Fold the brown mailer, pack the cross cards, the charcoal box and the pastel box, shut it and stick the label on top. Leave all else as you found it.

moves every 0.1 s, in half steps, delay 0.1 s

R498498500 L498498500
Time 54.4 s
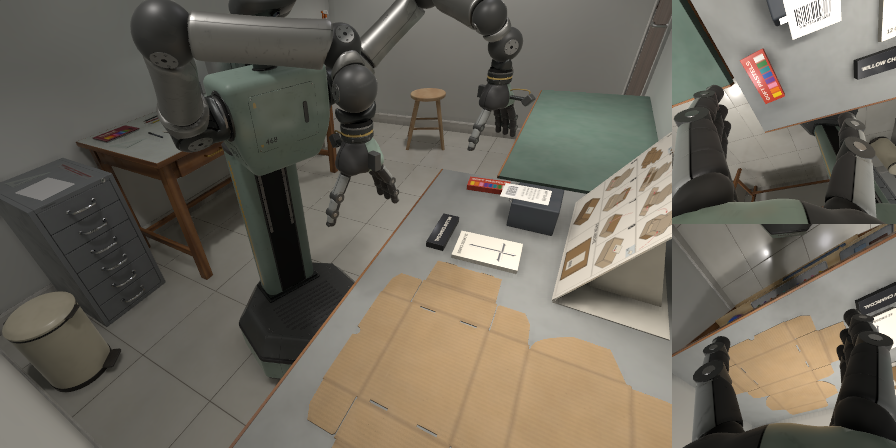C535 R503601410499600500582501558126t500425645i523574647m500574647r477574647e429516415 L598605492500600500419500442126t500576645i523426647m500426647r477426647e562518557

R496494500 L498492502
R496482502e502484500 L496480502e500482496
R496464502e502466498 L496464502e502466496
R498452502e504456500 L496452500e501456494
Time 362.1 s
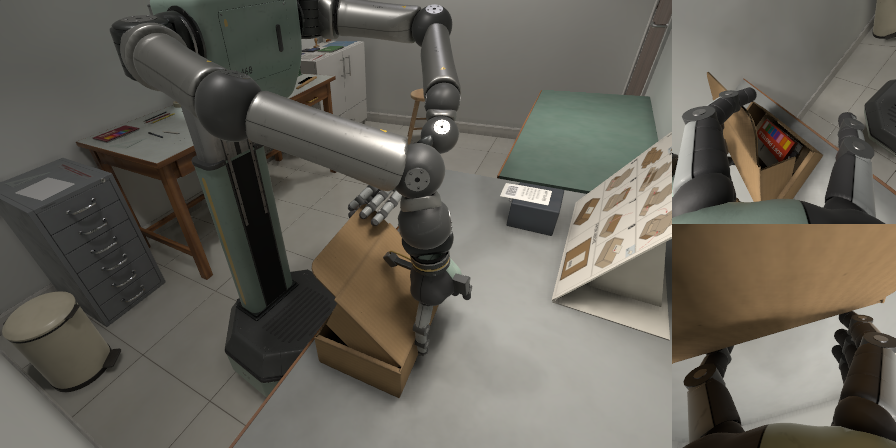C535 R536635363518598508559483579120t500429644i523568646m500567646r477567646e457537385 L504604406425547454485555582126t500576645i523461647m500427647r477416642e556536514

Rt500498499
R500496502
Rt500502501
Rt500503501
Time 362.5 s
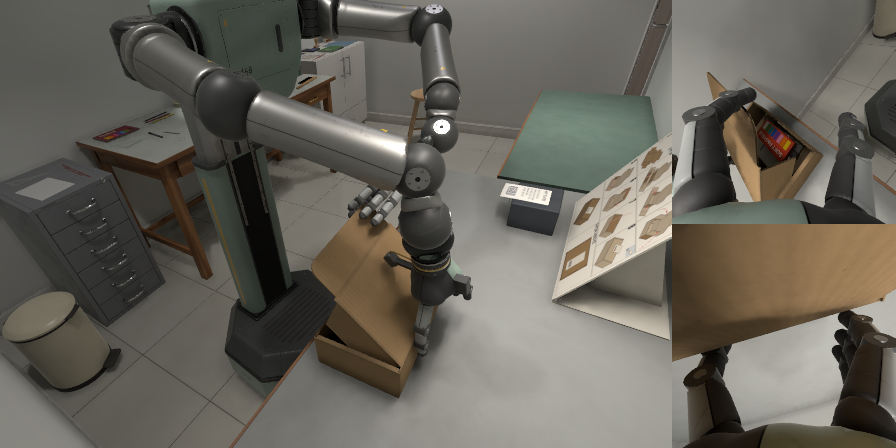C535 R536635363518598508559483579122t500427644i523568646m500567646r477567646e458537385 L503604406425547454485555582126t500576645i523461647m500427647r477416642e556536514

hold
R496498504 L494506503496500496500
R494498503t500502500 L487518505491500487500
R493498505 L483528506488500481500
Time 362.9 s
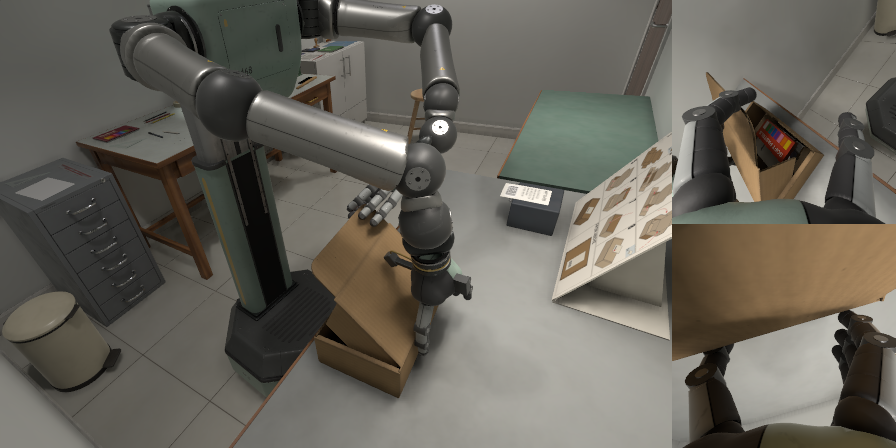C535 R536635363518598508559483579119t500430645i523568646m500567646r477567646e457537385 L503605406426548453486557581126t500576645i523461647m500427647r477416642e556536514

R493498505 L485530506487500476500
R494498503 L491528505487500474500e500492500
R494498503 L498522502485500470500m500502501e500484498
L502520500484500468500m500503502e500482498
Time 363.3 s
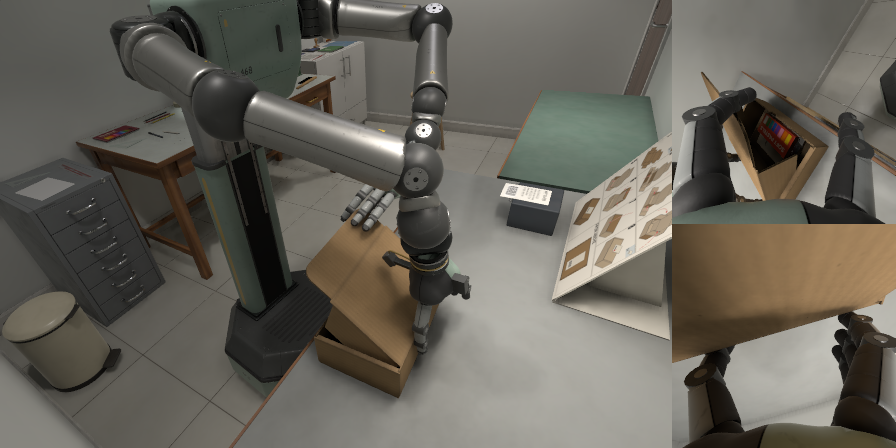C535 R535635363518598508559483579118t500431645i523568646m500567646r477567646e457537384 L501611407435556448497567575126t500576645i523461647m500424646r477416642e557536515

L506518497484498468500m500505503
L511516495484498468500i500500499m500506503
Rt500499501 L515516496484500468500i500501499m500507502
L517518494486500468500i500502499m500504501
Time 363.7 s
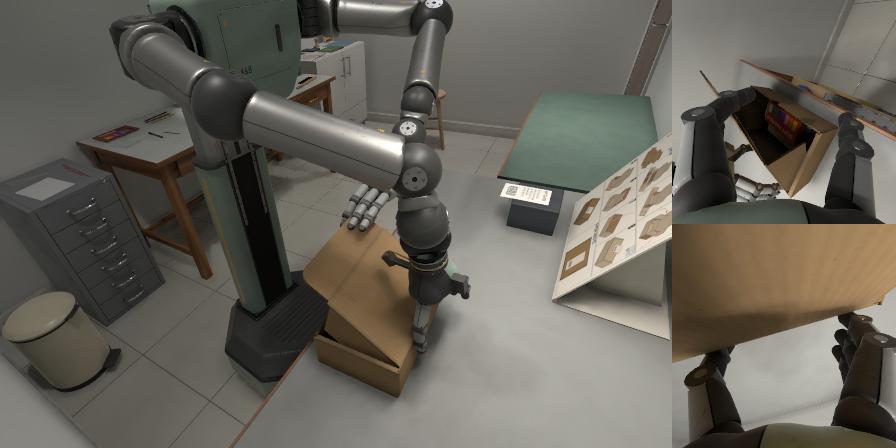C535 R535635364518598508559483579118t500431645i523568646m500567646r477567646e456537384 L503615406449562440515575565126t500576645i523460646m500425647r477416642e557533515

L519518490486498468500i500503500m500501500
L521516488485496470500i500504501m500502500e497500492
Rt500501500 L525516489486496468500e497500492
L521514490489496475500e497502492
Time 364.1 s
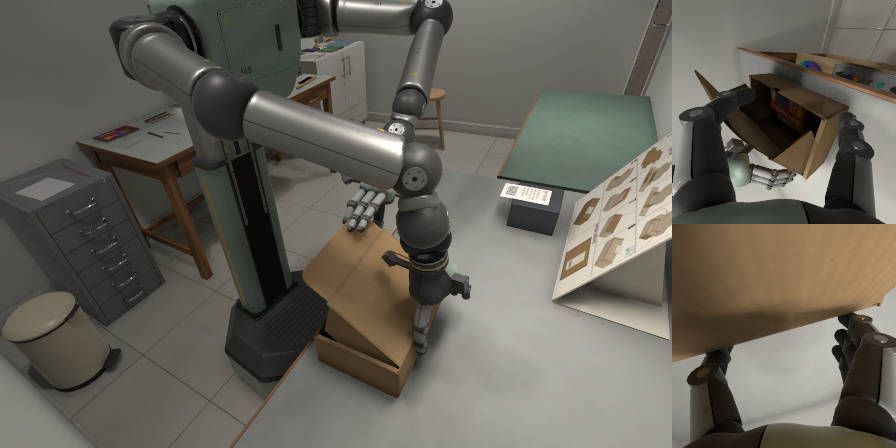C535 R535634363519598508559483579120t500430645i523567647m500567646r477567646e457537384 L506618404464563432533577554126t500576645i523460646m500420644r477416642e557532514

Rt500502500 Li500500501m500510505e497502492
L508506497502498498500i500499500
hold
hold
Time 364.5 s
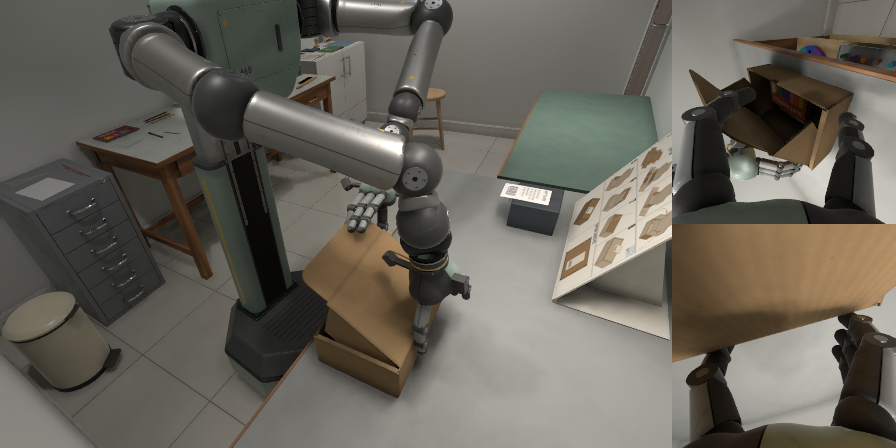C535 R535635363519598508559483579118t500431645i523567647m500567646r477567646e457537384 L507618404470563428540577550126t500576645i523459647m500418643r477416642e557532514

Li500503500
L502502500509498507500i500504500
L496498504516498520500
L489492507519498528500
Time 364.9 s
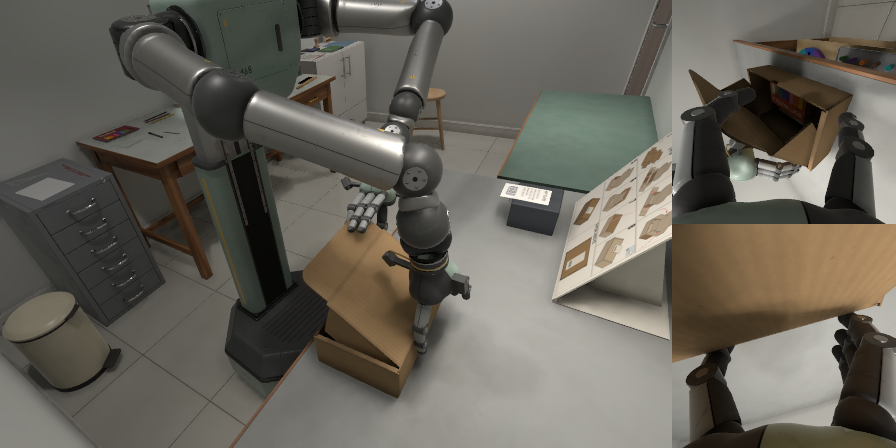C535 R535635363518598508559483579118t500431645i523567647m500567646r477567646e457537384 L507618404468563429537577552126t500576645i523461647m500418643r477416642e557532514

L487490509521498531500
L485488508520500533500
L485486510520502533500e498500496
L483484510519502530500e497500490
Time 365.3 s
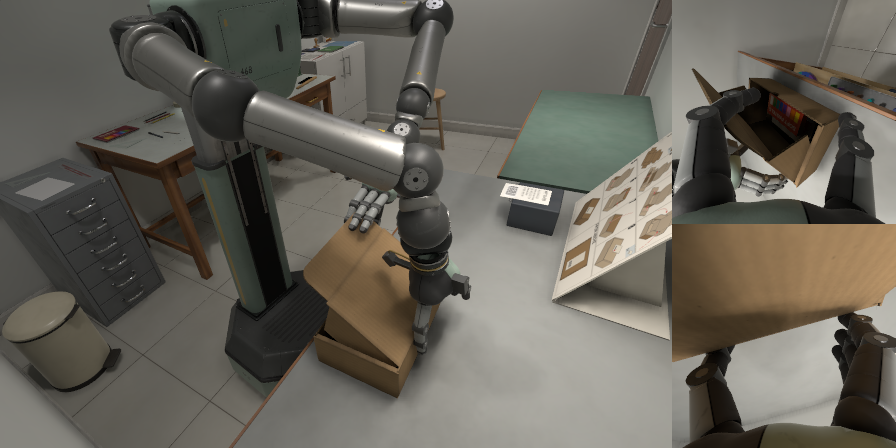C535 R535635363518598508559483579118t500431645i523567647m500567646r477567646e457537384 L504616406454563437519576562126t500576645i523465647m500419644r477416642e557533515

L481482510519502530500e497504492
Ri500500501 L483482508519502530500i500493500e496510496
L485482508517502530500i500490500e497514494
Rt500499500 L489478507517500530500i500494500m500505502e498514500
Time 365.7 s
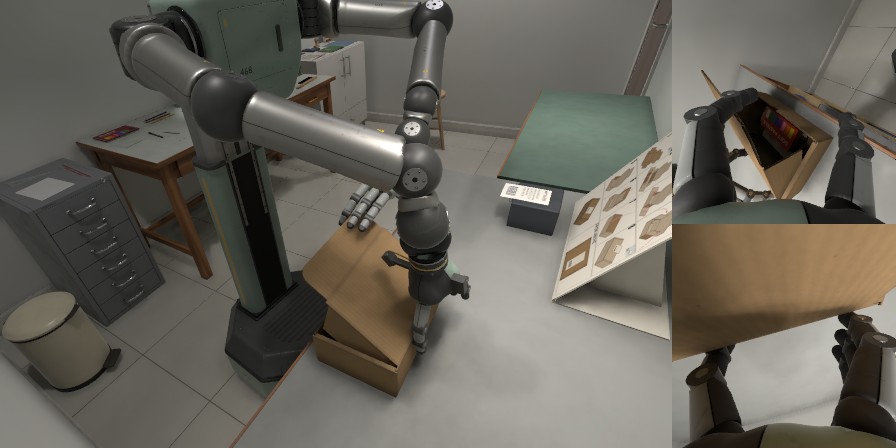C535 R535635363518598508559483579118t500431645i523568647m500567646r477567646e456537384 L500613407440559445503570572126t500576645i523462647m500426647r477416642e557534515

Ri500499500 L493470505515500528500i500499500e498510498
L500466502513500526500i500503500e498508498
L504464498511500523500e497500492
Rt500501500 L510464497508500515500e498494496
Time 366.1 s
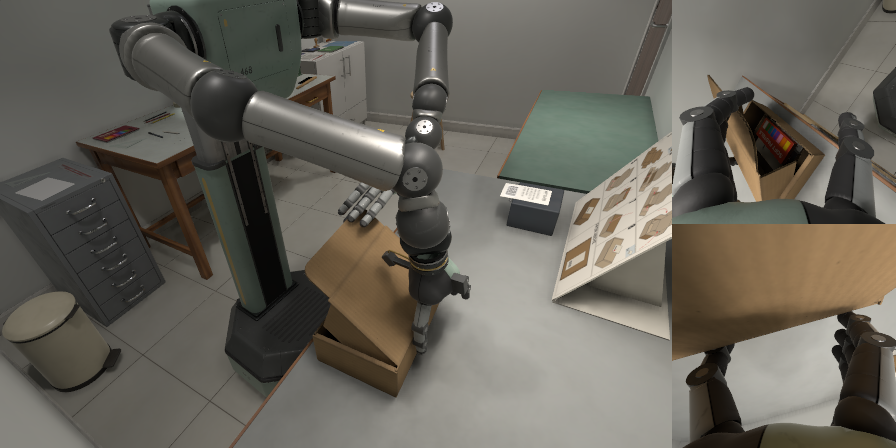C535 R535635363518598508559483579119t500430645i523567647m500567646r477567646e456537384 L499607408429551451489560579126t500576645i523459647m500430649r477416642e557535515

L519460490500500502500
L525466489499504490500
L534472486504510478500
L538484486509514473500
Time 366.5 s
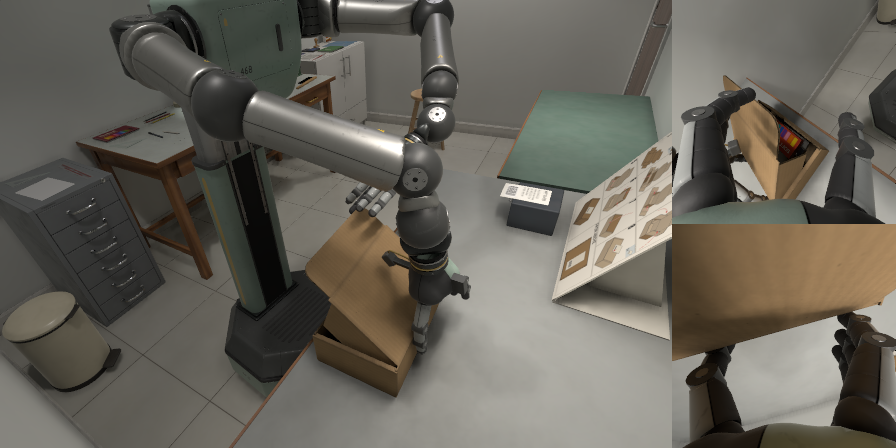C535 R535635364518598508559483579118t500431645i523567647m500567646r477567646e456537384 L504599406429553454491559580126t500576645i523460647m500430649r477416642e557531514

L540488486510514469500
L542490489512514469500
L542490489512516467500
L531492491509512475500
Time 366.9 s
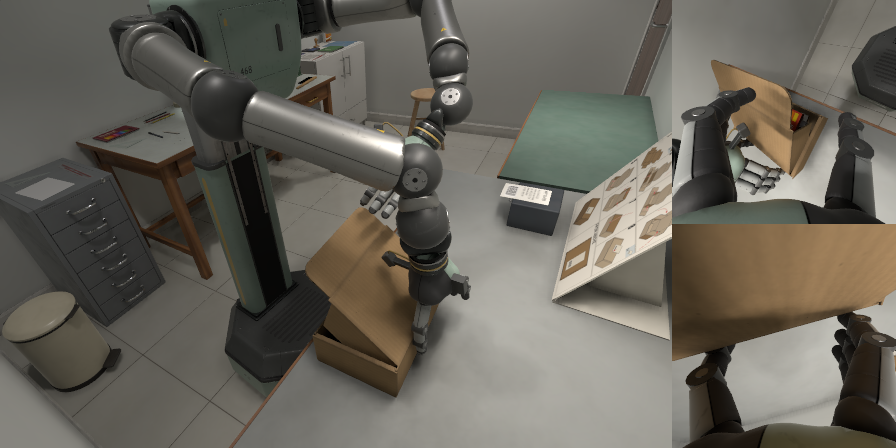C535 R535635363518598508559483579118t500431645i523567647m500567646r477567646e456537384 L514597403438571466512552585126t500576645i523460647m500430649r477416642e553518504

L515494496504506486500
hold
hold
hold
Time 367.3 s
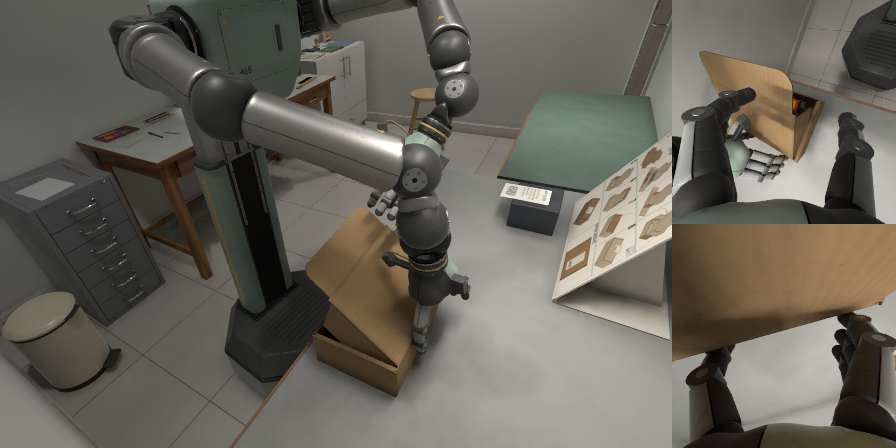C535 R535635363518598508559483579118t500431645i523567647m500567646r477567646e456537384 L517597402443577471521548585126t500576645i523460647m500430649r477416642e549512499

hold
R496488502500502500500 L480518502498504496500
R496478502 L462538502497506492500
R496474502500502500500 L457548509496504485500
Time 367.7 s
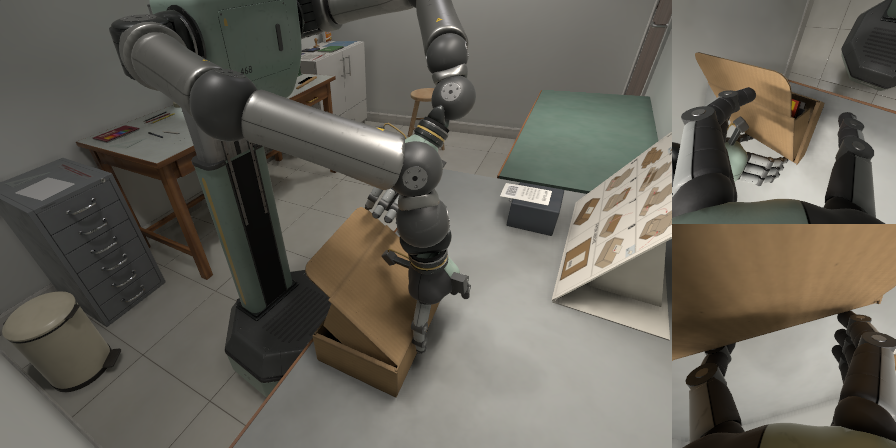C535 R535633363518598508560483578118t500431645i523567647m500567646r477567646e456537384 L515600402444578471523548585126t500576645i523460647m500430649r477416642e548512498

R496476504 L464546516494502483500e496500496
R493480507500498500500 L471544521492502479500e498498498
R489482509498494500500 L472546519491502477500i500502500e498504496
R487488509496486498500 L474550517491500477500i500503500e495510489
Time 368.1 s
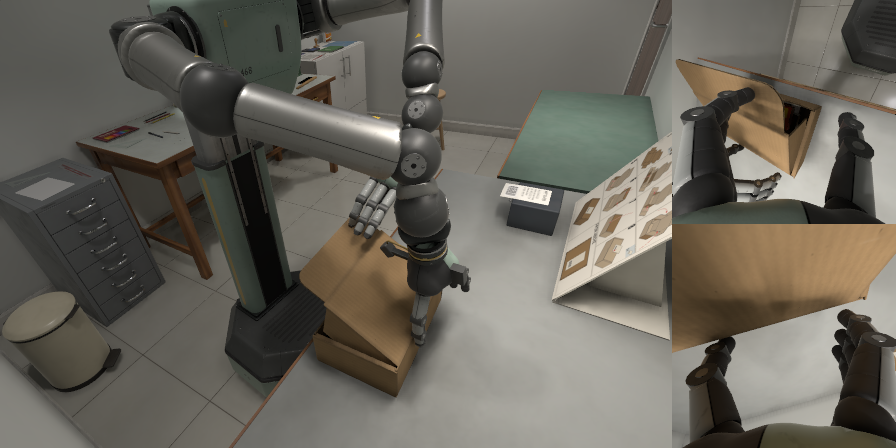C535 R534629364518598508559483579118t500431645i523567647m500567646r477567646e454534382 L507610405455583468531548582126t500576645i523459647m500430649r477416642e548513497

R487496511496480498500 L476554515491500475500i500505499e492510485
R489502509498484500500 L482556514491502473500i500505499
R493508509498492500500 L485554510493502473500i500506499
R495512506 L489556509495500473500i500505500
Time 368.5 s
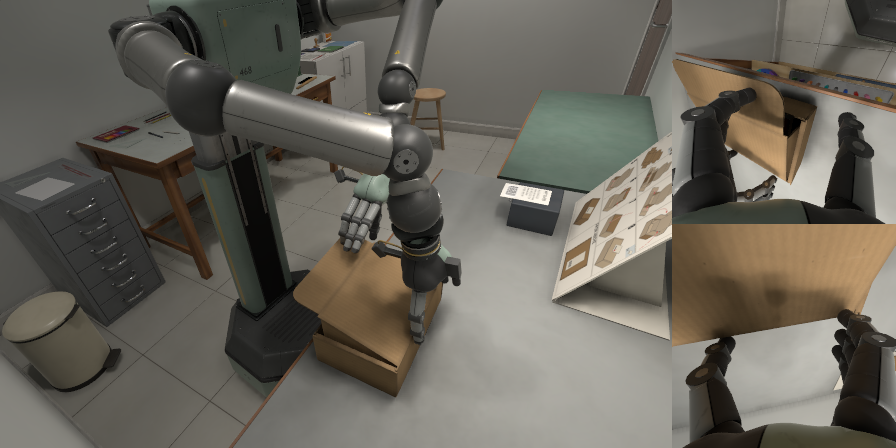C535 R532629365519598507550484585118t500431645i523567647m500567646r477567646e451533379 L503622407471588463541547578126t500576645i523461646m500430649r477416642e546515494

R496512504t500499500 L491556507495500471500i500504501e483536472
L495544506491500469500i500501501e485532476
L498528504486498466500i500499502
L502520502484498466500i500496501
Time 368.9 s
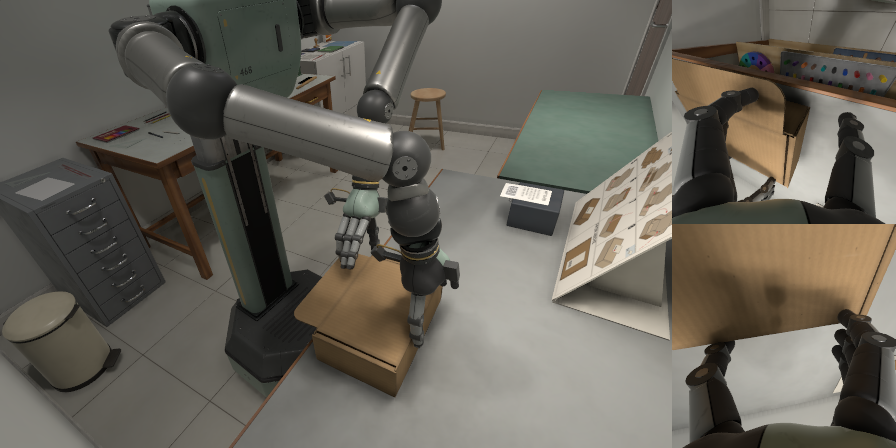C535 R532631365518598507549484586119t500430645i523567647m500567646r477567646e451534379 L502633408493590456551541575126t500576645i523463647m500430649r477416642e542521488

L504518500484500466500i500495501e492536485
Ri500500499 L506518497482500466500i500494500e490540485
Re507498505 L509518495482498466500i500496500e481534476
L511514493482498466500i500500499e484540482
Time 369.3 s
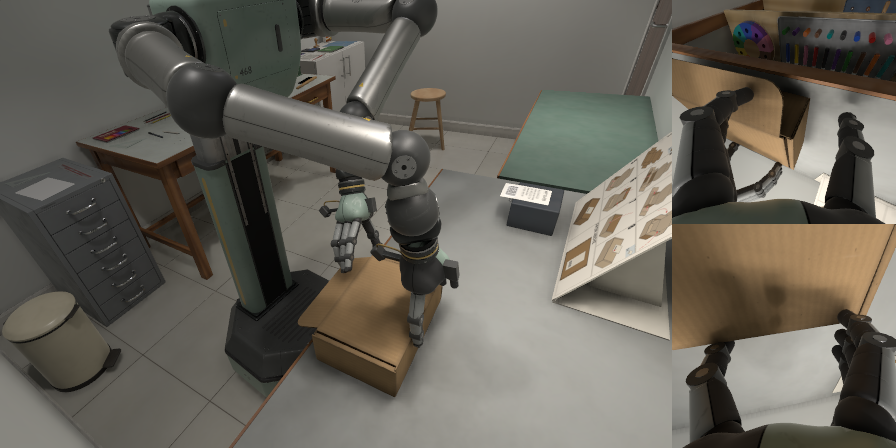C535 R532631366519598507549484586119t500430645i523567647m500567646r477567646e451534379 L504636407511583446560538570126t500576645i523457647m500430649r477416642e540525486

Rt500501500 L511510491484500468500i500506500e483540486
R498500504 L511506495490498479500i500512500e487528490
L508504497497498490500i500513500
Ri500500501 Li500513500
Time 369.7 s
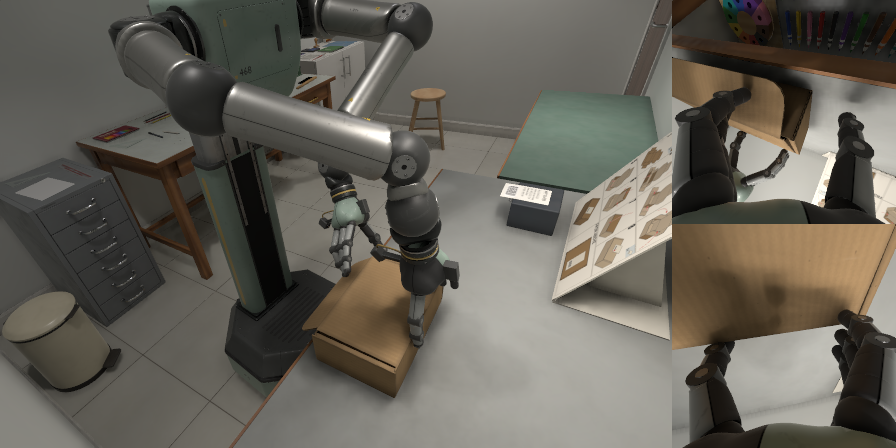C535 R532631365519598507549484586119t500430645i523567646m500567646r477567646e451533379 L505637406525574437566534567126t500576645i523456646m500430649r477416642e538531483

Rt500501500 Li500513500
hold
Rt500501500 Li500513500
R502494500502510502500
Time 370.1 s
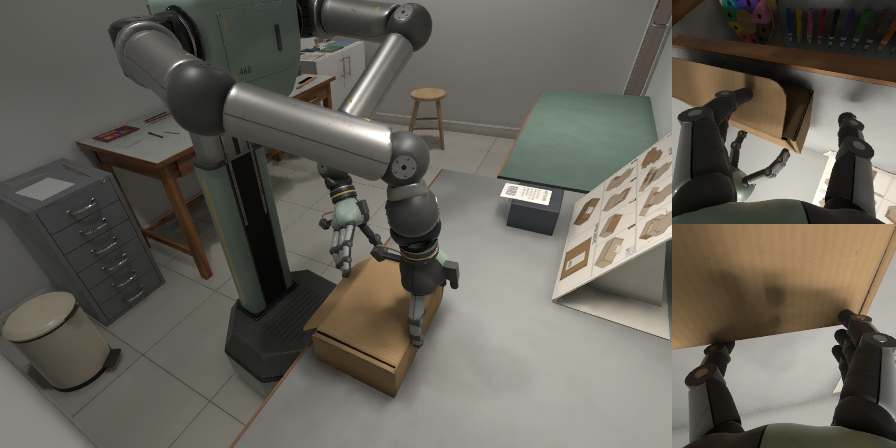C535 R532631365519598507549484586119t500431645i523567647m500567646r477567646e451533379 L505637406525574437567534566126t500576645i523457646m500430649r477416642e538532483

R506490497504520502500 Li500513499
R510492497506524501500 L506502503i500513499
R511496495504522500500 L506502503
R509498495504522502500t500502500 Li500510500
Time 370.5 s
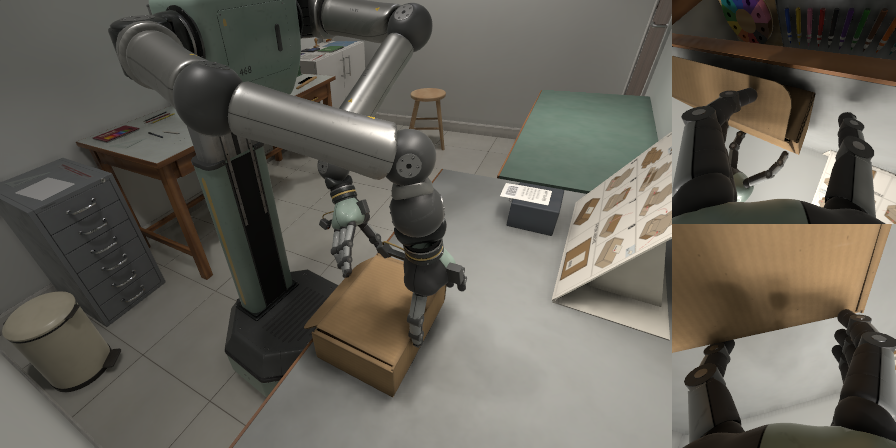C535 R534630363519598508561482577119t500431645i523567647m500567646r477567646e453534381 L505637406525574437567534567126t500576645i523462646m500430649r477416642e538532483

R508500497504522502500 Li500508501
R508508499504518502500 Li500506501
R504516502502512500500t500501501 Li500505501
R499522506500504500500 Li500503500
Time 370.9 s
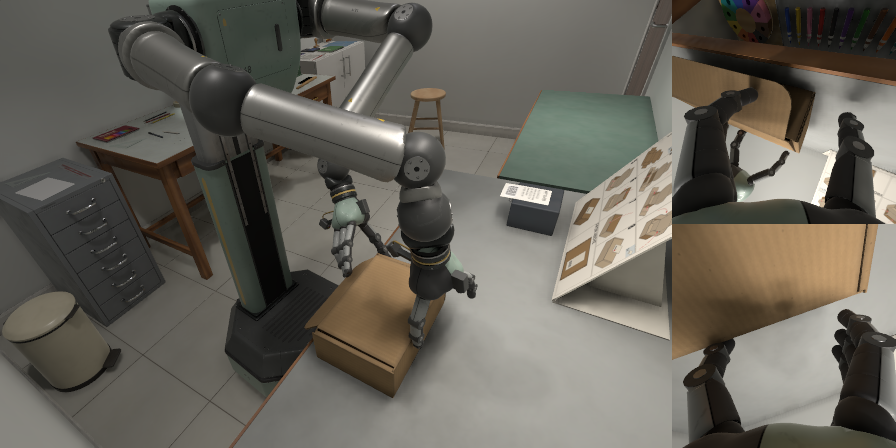C535 R535631362518598508570482569118t500431644i523567647m500567646r477567646e457535384 L505636406525574437566534567126t500576645i523462647m500430649r477416642e538532483

R493524505498498500500 Li500502500
R489518509498490500500 Li500501499
R487510511498486498500 L504504498500500498500i500501498
R489500507498488498500 L511506493489504493500i500501498e509514509
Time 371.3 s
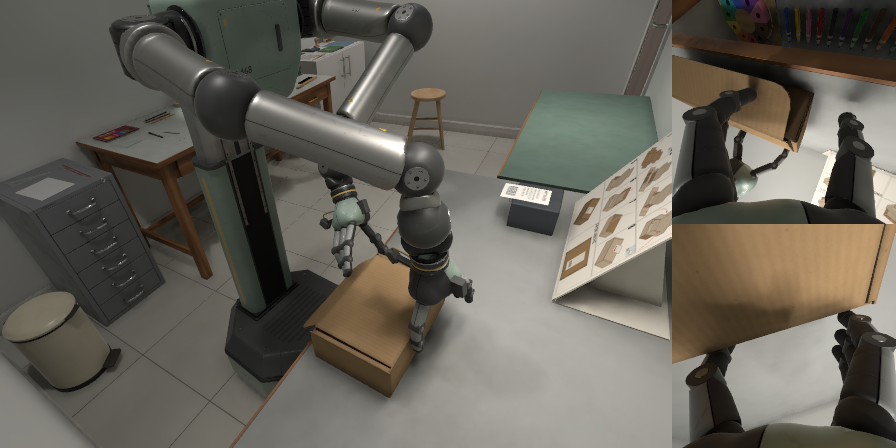C535 R535635363518598507566483573117t500432645i523567647m500567646r477567646e457537385 L505637406525574437567534567126t500576645i523461646m500430649r477416642e538532483

R491500507500492498500 L517504490478510485500i500501499e510524517
R493500509500494500500t500499500i500498500 L523498489472512483500i500500502e509512511
R493500507 L528490487469516486500i500504503e500494500
Ri500497500 L526482485471518493500i500506503e504496502
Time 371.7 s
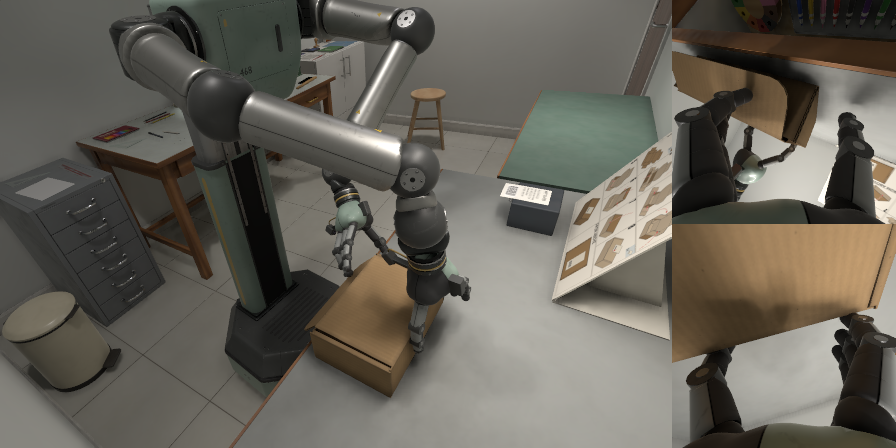C535 R534635363518598507563483575117t500432645i523569646m500567646r477567646e455537383 L507637404525561424575537555126t500576645i523456645m500430649r477416642e539534485

Rt500499500 L524476485476518497500i500507503e525522531
Ri500497501 L522474486480518500500i500510501e533532544
Ri500497501 L524470487482516502500i500515499e531524546
Rt500500499 L519470488484514500500i500516499e524520537
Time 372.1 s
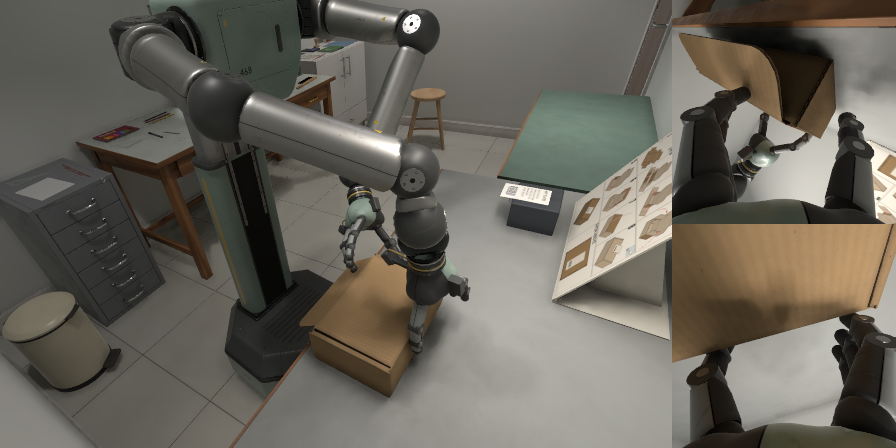C535 R534635363518598507563483576118t500431645i523568646m500567646r477567646e455537383 L511632401514548413582544537126t500576645i523455648m500430649r477416642e543536490

Ri500497501 L515470490486512500500i500514499e522516537
L511470491488510501500i500510498e518514532
Ri500497501 L511468491490508499500i500501498e518512534
L511468491492508497500i500494499e518512534
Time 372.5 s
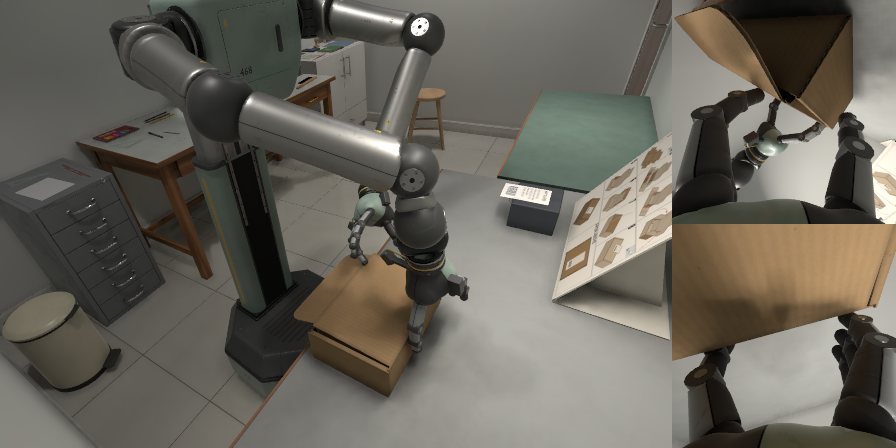C535 R534635364518598508563483576118t500431645i523567646m500567646r477567646e455537383 L514626399506540409584547526126t500576645i523470646m500430649r477416642e548538498

Ri500497501 L511470493493506495500i500491500e516514534
L511472495493502493500i500493501e513518532
L513472493493500491500e509520527
Rt500500501i500498501 L513472493491500487500e506520521
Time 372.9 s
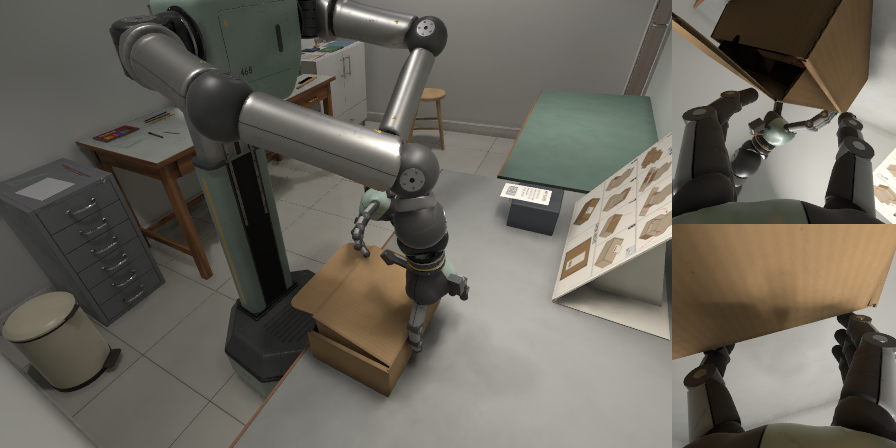C535 R534635364518598508562483576118t500431644i523566647m500567646r477567646e455537383 L517620397505535407587544521126t500576645i523462646m500430649r477416642e552541505

Ri500499501 L513476493492500485500i500499500e504520519
L508484497493500491500
L504494500496500498500
Ri500499500
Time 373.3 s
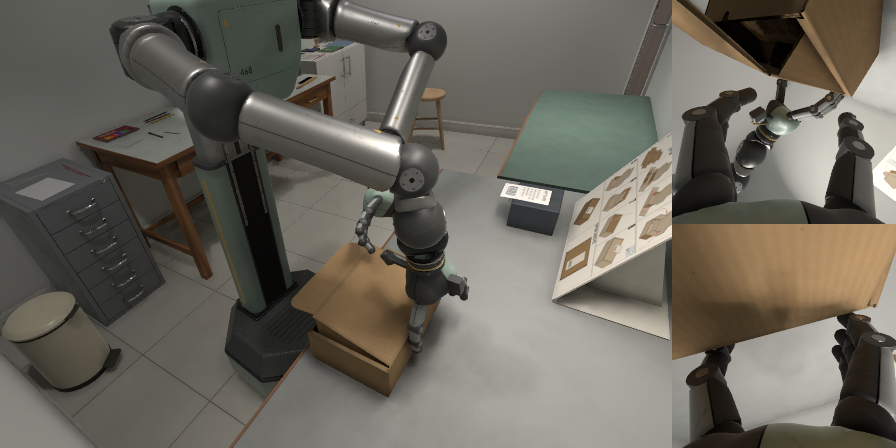C535 R534635364518598508562483576118t500431645i523567647m500567646r477567646e455537383 L519616396507530405590539519126t500576645i523461647m500430649r477416642e553545509

hold
L496498504502500500500
R496498502500502500500 L485500510511498509500e506498515
R494498501500504500500 L474500519520496520500e513496530
